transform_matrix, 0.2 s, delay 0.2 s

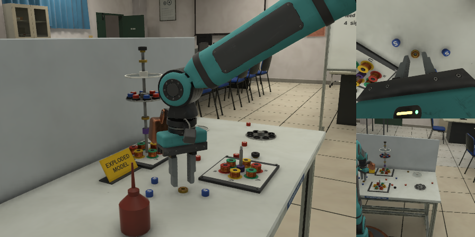R 543 74 31, 0 0 -100, 55 84 0, 33. Camera 152 695 358, 53 -82 -23, -84 -54 -2
matrix: -0.837 0.547 -0.001 0.543 0.547 0.837 0.002 0.074 0.002 0.001 -1.000 0.031; gripper: 0.033

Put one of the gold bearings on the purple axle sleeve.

matrix: -0.837 0.547 0.000 0.543 0.547 0.837 0.003 0.074 0.002 0.002 -1.000 0.012
